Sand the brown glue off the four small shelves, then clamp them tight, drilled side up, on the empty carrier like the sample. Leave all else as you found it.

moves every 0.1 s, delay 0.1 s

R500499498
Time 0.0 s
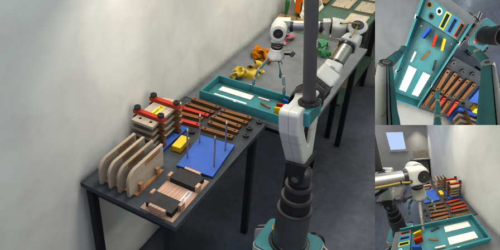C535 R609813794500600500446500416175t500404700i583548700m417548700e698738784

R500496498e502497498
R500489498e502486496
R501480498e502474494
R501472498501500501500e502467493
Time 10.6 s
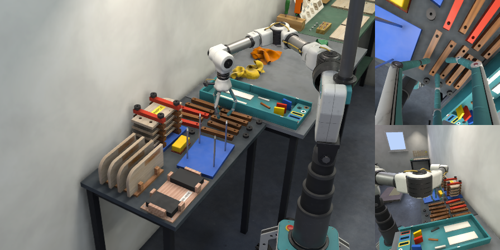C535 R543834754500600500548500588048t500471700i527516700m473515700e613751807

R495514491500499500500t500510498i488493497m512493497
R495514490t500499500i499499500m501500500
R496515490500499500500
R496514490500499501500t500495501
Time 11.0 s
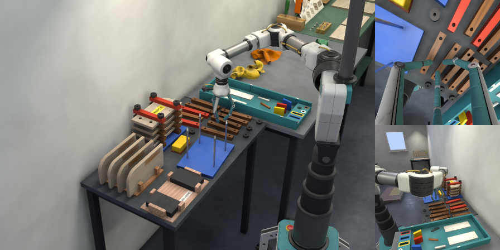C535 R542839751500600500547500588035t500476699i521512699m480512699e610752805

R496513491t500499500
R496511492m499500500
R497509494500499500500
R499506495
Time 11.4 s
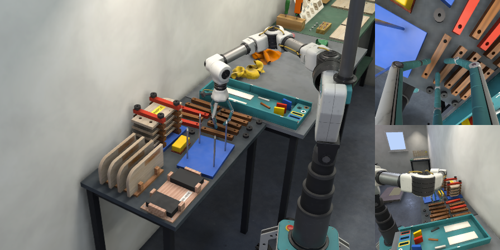C535 R540844749500600500547500588042t500473699i524513700m477514700e607754804

R500502497
hold
hold
hold
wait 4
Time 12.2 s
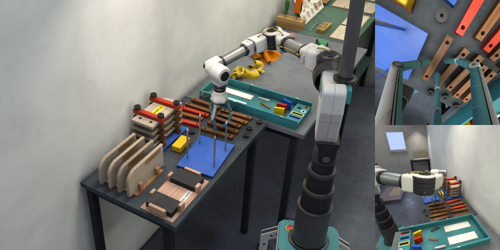C535 R540845748500600500546500589042t500473699i524513700m476514700e607755804

R501505499
R501511499
R501518499
R501520499t500502500i497499500m503498500
R501519499t500508500i492496500m507496500
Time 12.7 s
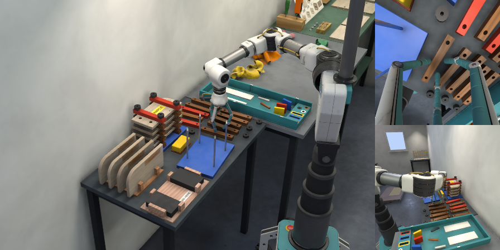C535 R540850748500600499546500589042t500473699i524513700m476514700e606757803

R501515499t500512500i489494500m511494500
R501508499t500501500i499499500m502499500
R501504499t500506497i494494496m507494496
Rt500514494i486488493m514488493
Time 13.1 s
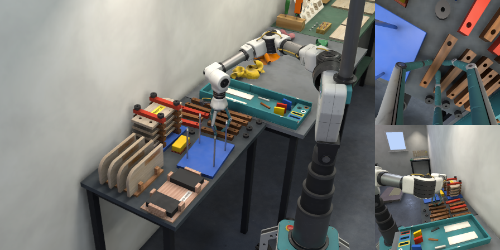C535 R540855748500600500546501589029t500477700i517511700m484511700e606759803

R501499499t500519493i481486491m518486491
R501491498i484487493m516487493
R500480496t500521493i488486494m513486494
R499464490t500519495i486487494m515487494
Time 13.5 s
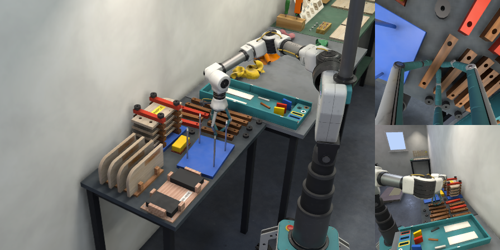C535 R540854748500600500546500589019t500478698i509510696m491510696e606758803

R498452483e495480499
R496445476
R495443471501499500500i490488495m509487495
R494441467
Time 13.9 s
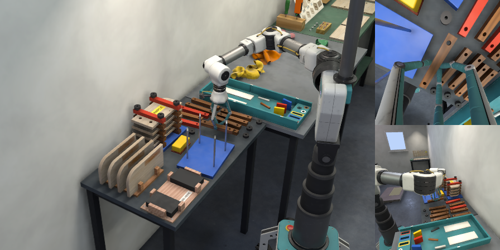C535 R539838742500600500546501589017t500478699i506509696m495509696e603751801

R495440465
R495441465500499500500t500520494i491487495m508486495
R495444467500498500500
R496451471e483479486
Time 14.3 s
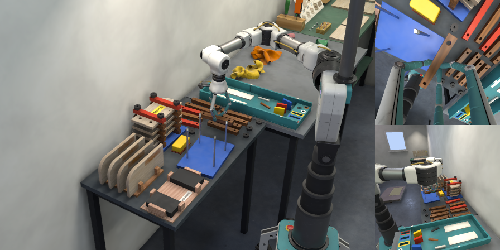C535 R537818731499600500545500589017t500478699i506509696m495509696e595743796

R497459476e486479487
R498474485i491486495m507485495e492487492
R499486492
hold
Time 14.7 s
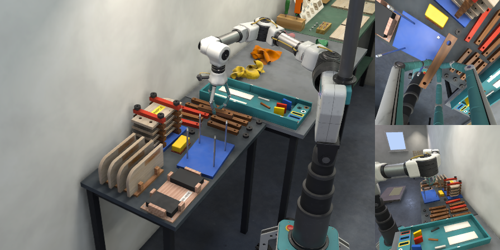C535 R535805723499600500544500590016t500478699i506509696m494509696e591737792

Rt500520494i489488494m511488494
hold
hold
hold
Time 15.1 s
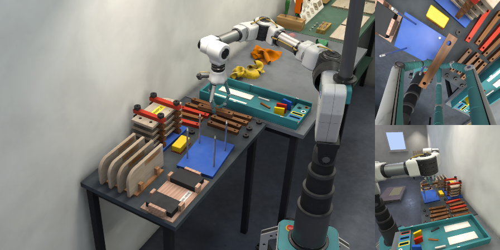C535 R535805723500600500544500590016t500478699i506509696m495509696e591737792

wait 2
R498499494499500500500
R496500489498500501500
R494501485497500501500
R494503485497500502500
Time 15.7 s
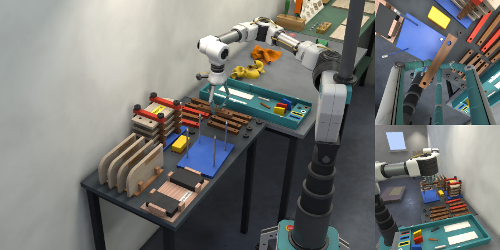C535 R534805721499600498544502590016t500478699i506509696m495509696e590738791

R496505489
R498507494
R500512497
R501519498
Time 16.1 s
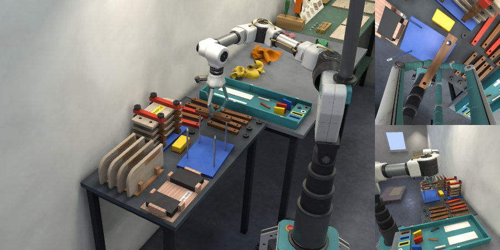C535 R533808718498600496544504590016t500478699i506509696m495509696e589740790

R501530498
R501538499
R501545499
R501549499501500500500
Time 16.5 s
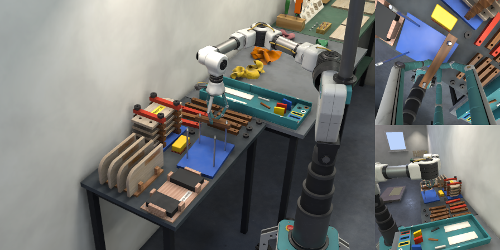C535 R533821718498600496544504590016t500478699i506509696m495509696e588746790

R501552499
R501552498e498522497
R501550498
R501546499501500500500t500515496i492491496m508490496
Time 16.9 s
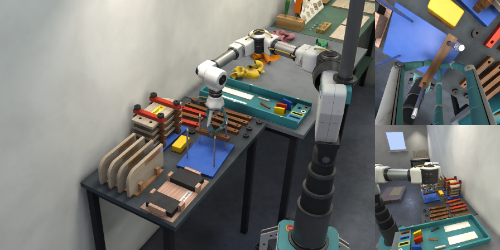C535 R533839718498600497544503590016t500478699i506509696m495509696e588754789

R501536499t500505499i497497499m503497499
R500525499t500499500i501500500m499500500
R500513499t500499500i501501500m499501500
R501506499t500499500i502501500m498501500
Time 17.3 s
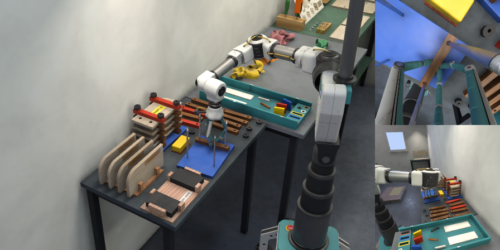C535 R532850718499600498544503590020t500475699i507510696m493510696e587759788

Rt500498500i502501500m498501500
Rt500494500i508503501m492503501
Rt500492500i514504502m486504502
Rt500496500i514503502m486503502
